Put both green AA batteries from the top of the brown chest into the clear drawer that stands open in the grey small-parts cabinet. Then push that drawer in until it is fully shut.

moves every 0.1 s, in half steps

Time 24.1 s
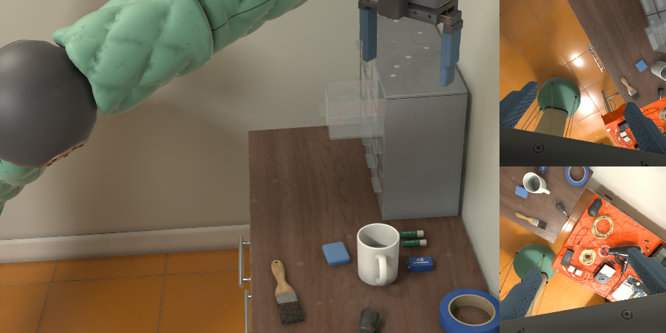C533 R541622491500600500571500430110e439585416 L465631634500600500571500430110e346596676

R496496499500500500495 L496498499
R497508509500502500500
R501530527500508500487
R504552545500512500500
R508566556500516500492e540500537
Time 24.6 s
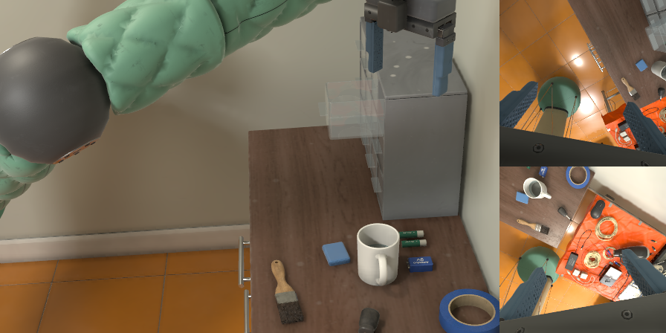C533 R542628496500600500568500427097e442586418 L465631634500600500571500430110e346596676

R508574563500518500500e542498545
R508574563499518498492e546500548
R508574563501518497500e546504550
R506574563502518499492e549504553
R506574561502518499500e551506557
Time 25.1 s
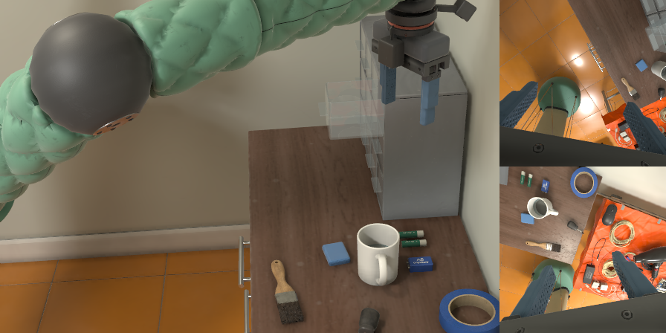C533 R546652515500600500553500415073e450585428 L465631634500600500571500430110e346596676

R508576563500518500492e553506563
R508576563500518500500e554508566
R509576565502516499493e553510569
R509578565501518497500
R509576565501518497491
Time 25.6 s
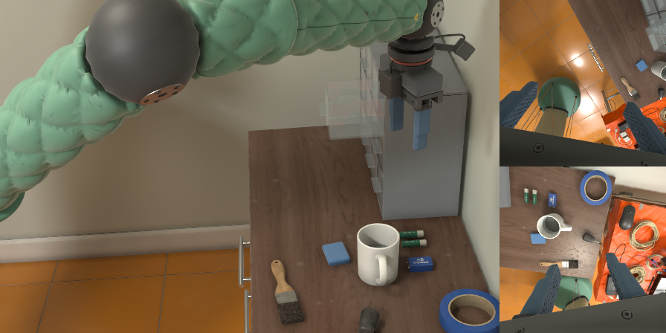C533 R550674533500600499537499407050e461585443 L465632634500600500571500430110e346596676

R509574565502518499500
R508574563502518499493e552516586
R508576563500518500500e554524585
R509576565500518500492e563550570 L496496499
R510576562502518499500e562554566
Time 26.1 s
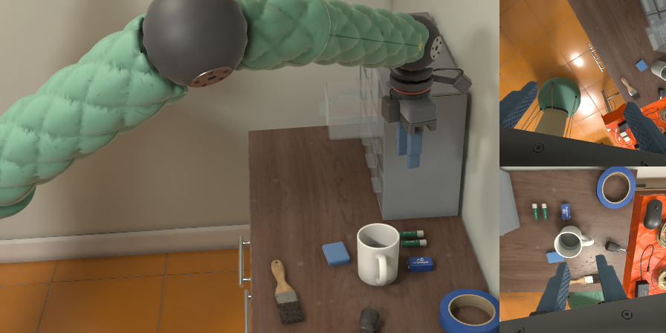C533 R553696550499600499521499402034e473590461 L465632634500600500571500430110e346596676

R510578560501518497494e554548575
R508578561501516497500e552550580
R507578559502514499496e551556576
R508580554500512500500e550562574
R508582550499510498497
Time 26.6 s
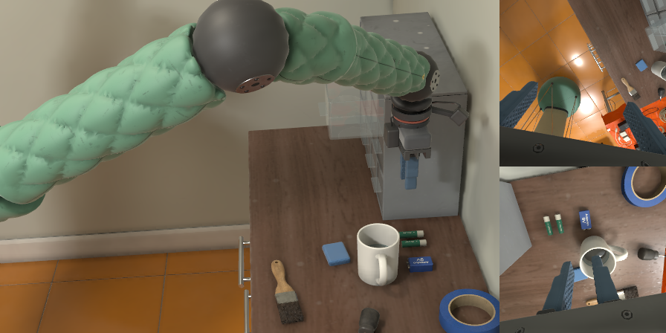C533 R556719566499600499507499400021e485601477 L465632634500600500571500430110e346596676

R505586547501510497500
R504586543502508499500
R504586537
R504582532502502499500e530562572
R503568527
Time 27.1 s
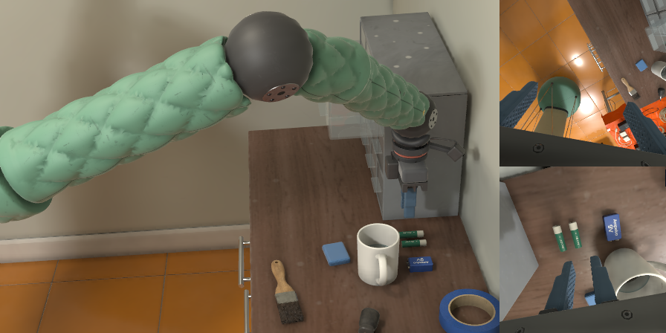C533 R559744577499600500502500400021e493614494 L465632634500600500571500430110e346596676

R499548517
R497526509
R497508503
hold
hold
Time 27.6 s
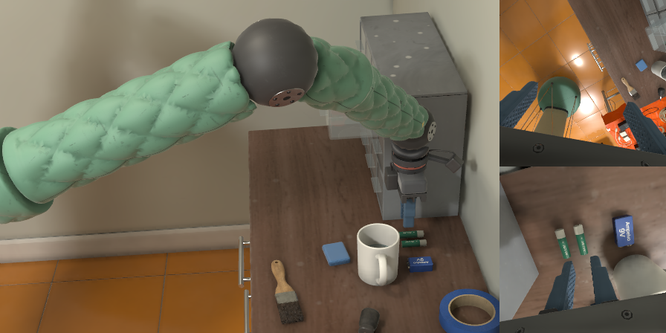C533 R559750579500600500502500400021e494618498 L465631634500600500571500430110e346596676

hold
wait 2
R496492499
R496490499
hold
hold
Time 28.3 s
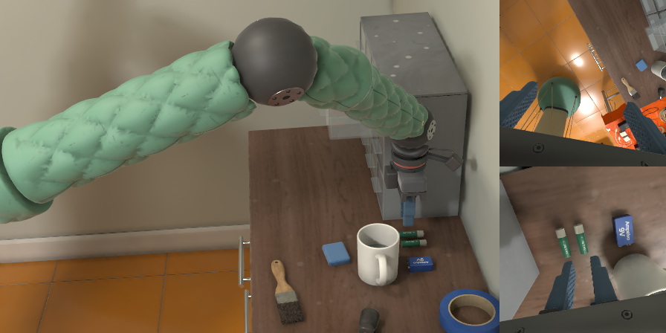C533 R559749579500600500502500400021e494618498 L465631634500600500571500430110e346596676

hold
R499516498499502498500
R499534498
R499542498
R499536498
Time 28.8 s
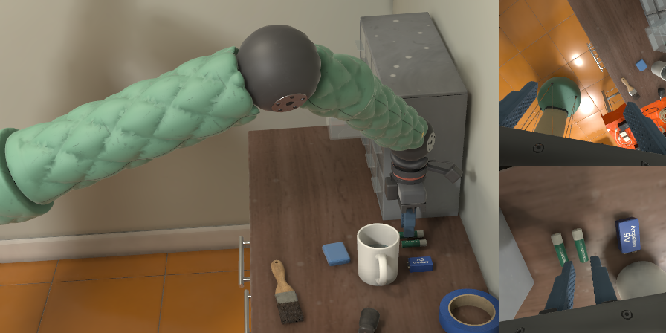C533 R559757579500600500501500400021e496621500 L465632634500600500571500430110e346596676

R499532498500502500500
R497528499
R496522499500500500500
R496520499
R497510499
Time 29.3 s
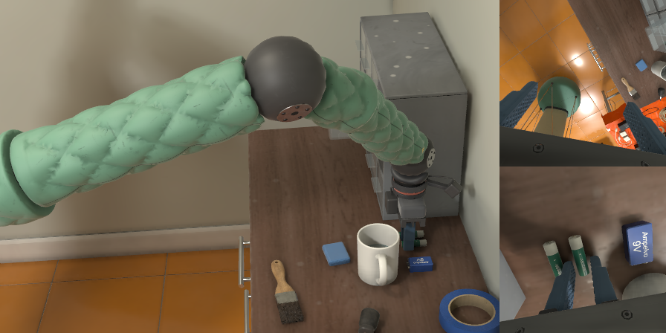C533 R559765579500600500500500400021e497626502 L465631634500600500571500430110e346596676

hold
hold
R497496499500500500479
hold
hold
hold
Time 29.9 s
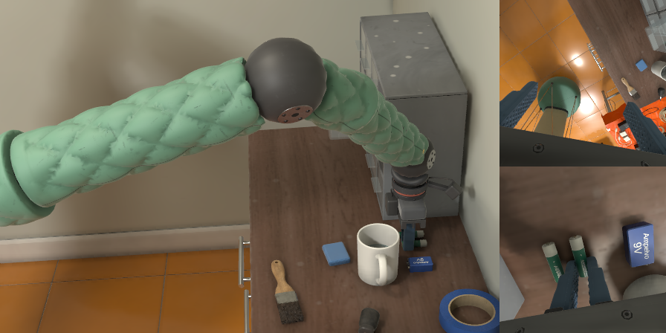C533 R559765579500600500500500400013e498627502 L465631634500600500571500430110e346596676

hold
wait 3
R498468501e500500513
R496440501
R492412503
R487402500e492480475
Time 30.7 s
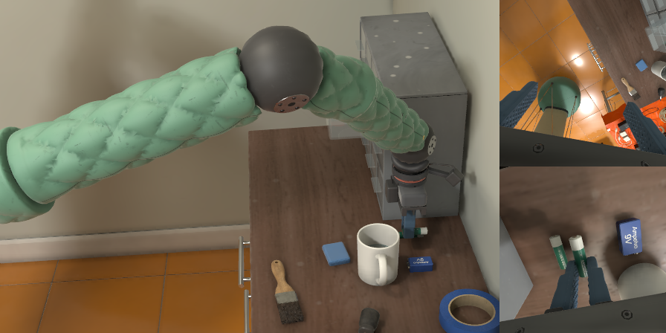C533 R559755579500600500500500400013e496620499 L465632634499600500571500430110e346596676

R484394503e493484466
R480398503
R480394504
R479394507
R477394506
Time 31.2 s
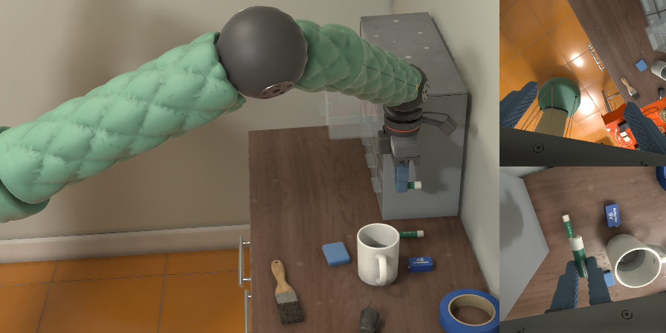C533 R555727580500600500500500400013e490609488 L465632634499600500571500430110e346596676

R476394504e491482484
R478398503e495494478
R478396505e494490487
R477400514e490480508
R473404528500498500500e491478522
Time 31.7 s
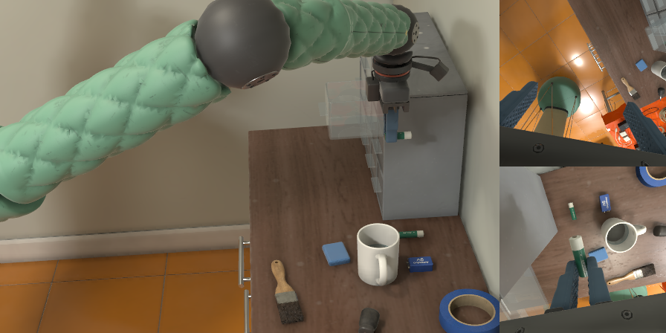C533 R549700582500600500500500400013e485600480 L465631634500600500571500430110e346596676

R468418551e503500533
R465438571e511512553
R465468585e521526569
R467482596e520524584
R469496590e512516593
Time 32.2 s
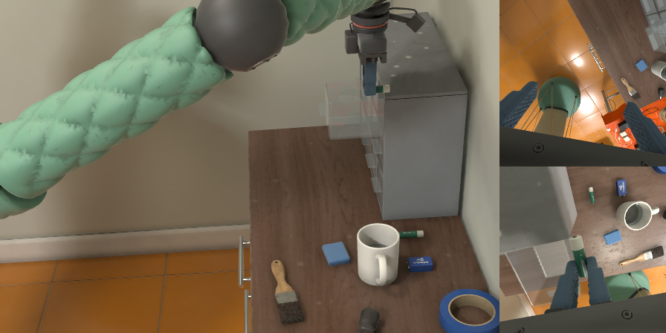C533 R542686602500600499501499400013e486600491 L465632634500600500571500430110e346596676

R470496586e512522587
R473496566e518536566
R481496544e515532550
R490494520e510520537 L497496497
Re507516527
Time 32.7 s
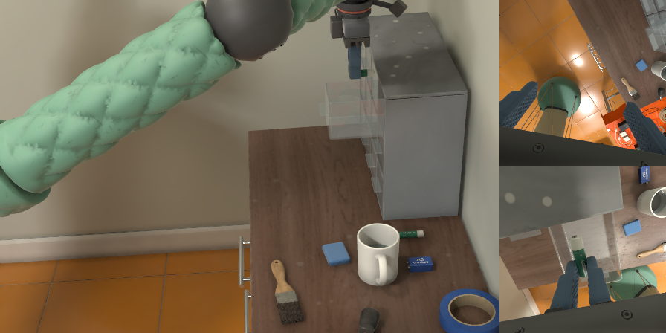C533 R537686618500600500501500400013e487603502 L465631634500600500571500430110e346596676

hold
hold
hold
R496496501 L494498502
hold
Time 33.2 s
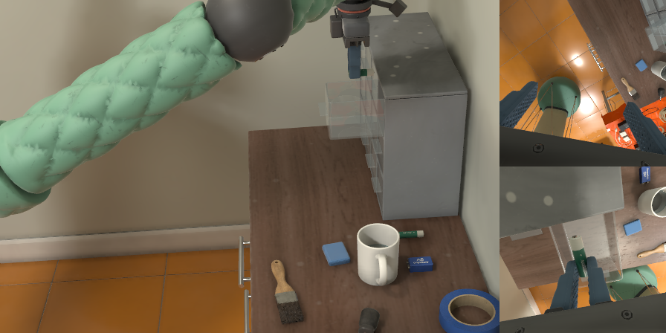C533 R537686618500600500501500400013e487603503 L465632634500600500571500430110e346596676

R496496499
R496496499 L497496499
hold
hold
hold
R496518501
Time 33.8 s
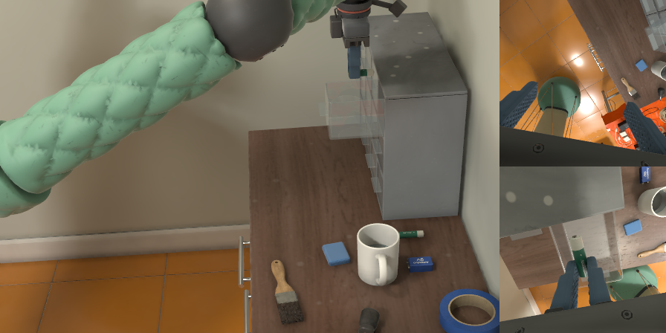C533 R537686618500600500501500400013e487603503 L465631634500600500571500430110e346596676

R496542501
R496564499
R497572499
R497570497
R497554499
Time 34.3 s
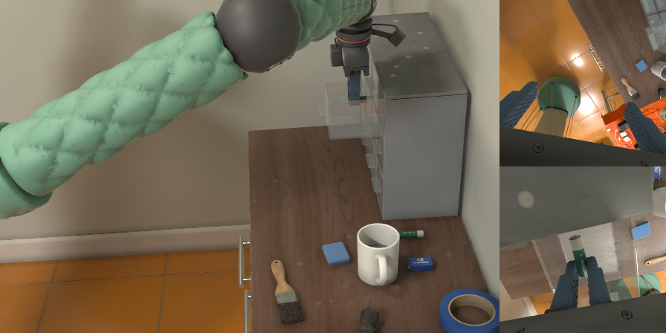C533 R537703618500600500501500400013e490609505 L465632634499600500571500430110e346596676

R496540499
R496530499
R496524499
R497520499499500498510
R497510499499500498507
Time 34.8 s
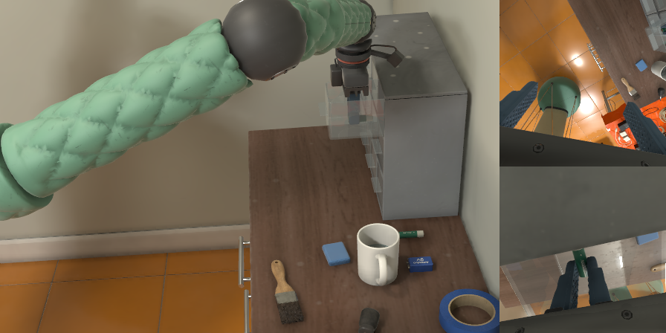C533 R536713618500600500501500400019e492612506 L465631634500600500571500430110e346596676

R498500501500500500500
hold
hold
R496496499
hold
hold
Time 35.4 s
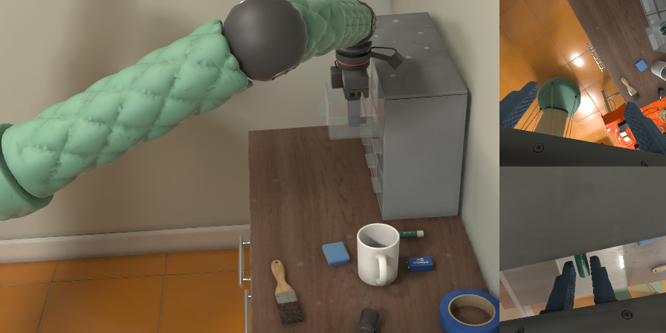C533 R537713618500600500501500400020e492613507 L465631634500600500571500430110e346596676

R497468499
R496436499
R496408499
R496398495
R504404475
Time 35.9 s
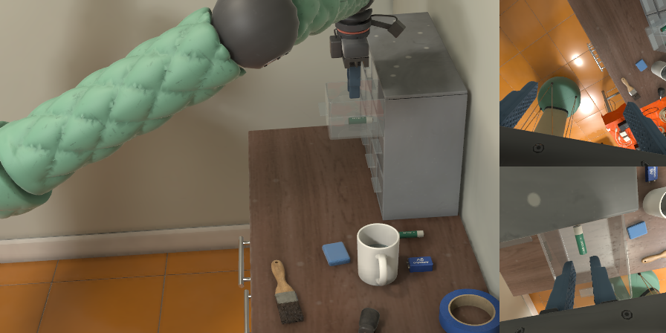C533 R537694617500600500502500400020e489606503 L465631634500600500571500430110e346596676

R515422451
R525454422
R530484406
R533504398 L497498499
R533516404
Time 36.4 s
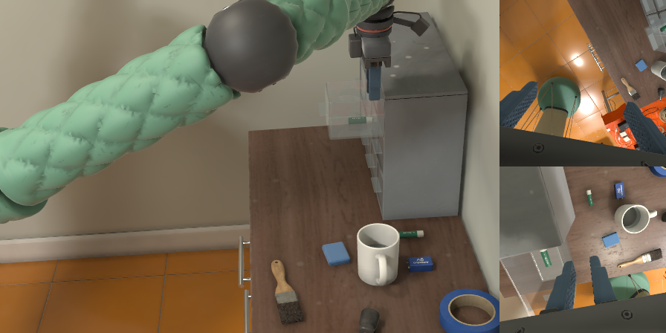C533 R545688594500600500501500400020e488605484 L465632634499600500571500430110e346596676

R530546431
R526574458500500500503
R523594482e530558513
R520600496502500499500e530556526 L497498503
R518600498e526550534
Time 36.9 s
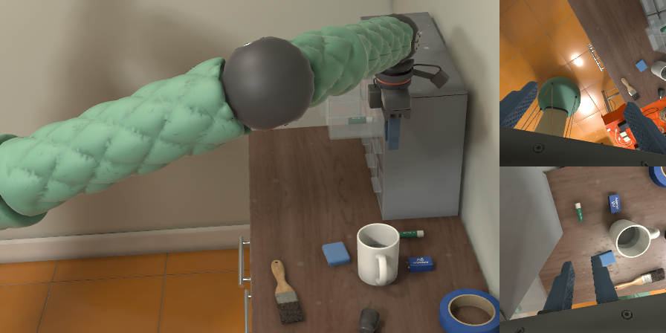C533 R552711586500600501501501400023e492616478 L465632634499600500571500430110e346596676

R516598499502500499503 L495496497
R516598499
R516598499502500499500
R516594499
R516590499502502499500
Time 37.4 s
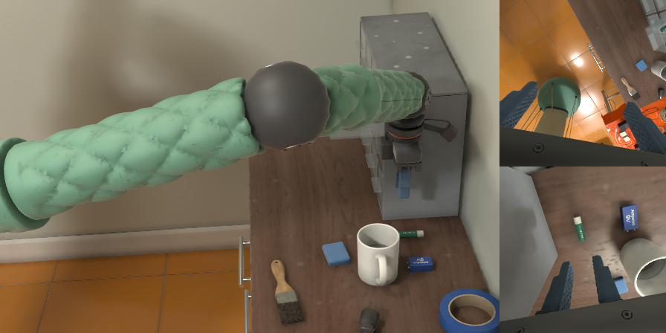C533 R558739586499600502501502400026e497627484 L465631634500600500571500430110e346596676

R511570501 L497498499
R506546500502500499503
R500520500
R497502499501500497500
hold
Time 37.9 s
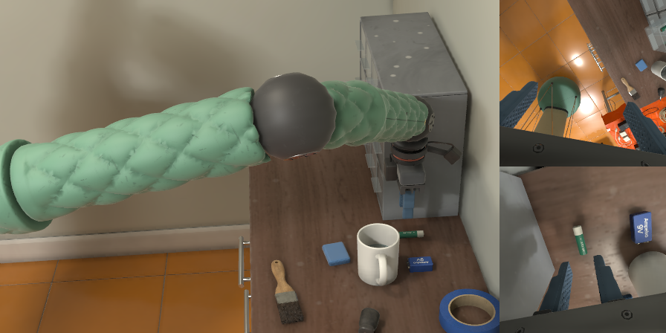C533 R559748586500600503501503400029e499633487 L465631634500600500571500430110e346596676

hold
R498496501
hold
hold
L496496499
hold
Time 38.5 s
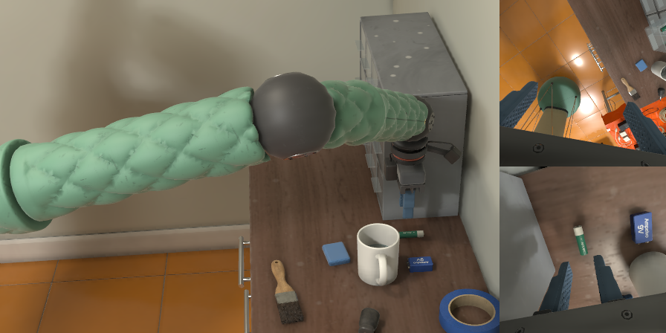C533 R559748586500600503501503400029e499633487 L465632634499600500571500430110e346596676

hold
hold
hold
R497496499 L496498501
hold
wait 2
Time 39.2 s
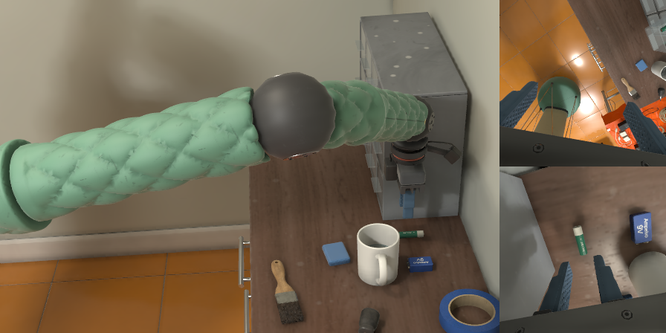C533 R559748586500600503501503400029e499633487 L465632634500600500571500430110e346596676

R497514499502500499500
R497536499504500501500e508526529
R498544501504500501500e507522540
R499540503504500499500e506522538
R496534501e508528531
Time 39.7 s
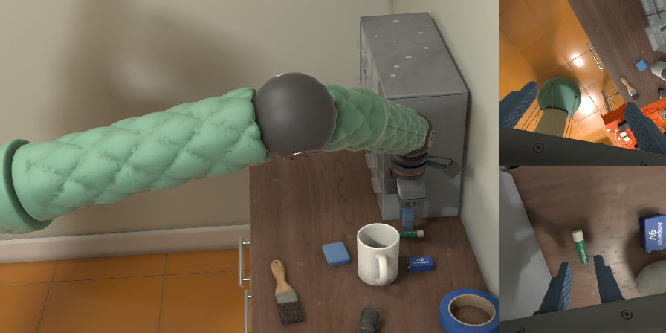C533 R559756586500600506501506400029e500635491 L465631634500600500571500430110e346596676

R496528499e507526534
R496522501e505518540
R496520501e505516547
R498510501e504514537
Re504516524
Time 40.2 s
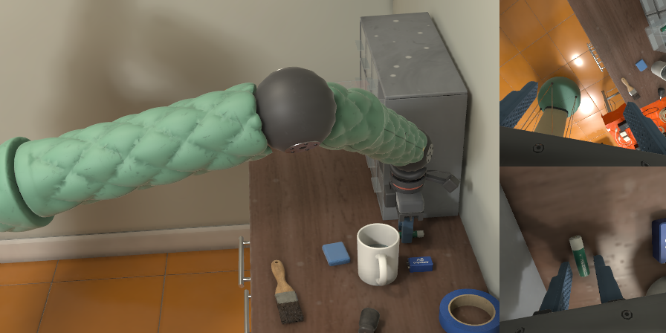C533 R559764586500600506501506400029e500635496 L465631634500600500571500430110e346596676

hold
R496494499500500500471
hold
hold
R498496501
